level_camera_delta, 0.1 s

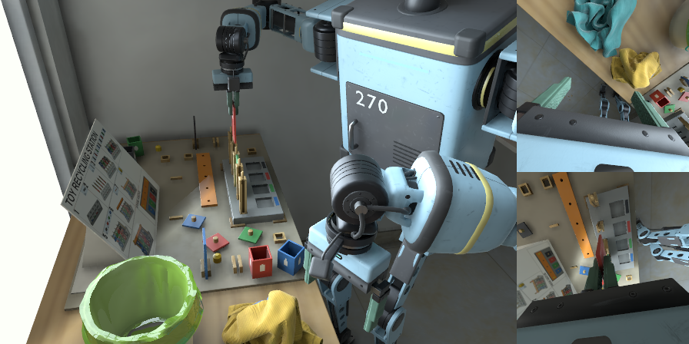R -72 487 1110, 0 100 0, 99 0 16, 5. L 130 503 424, 0 100 0, -65 0 76, 110. Base. Camera 771, 0 54 84, 100 -1 0

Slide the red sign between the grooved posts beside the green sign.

R501504503500500500495 L500500500 B500500500
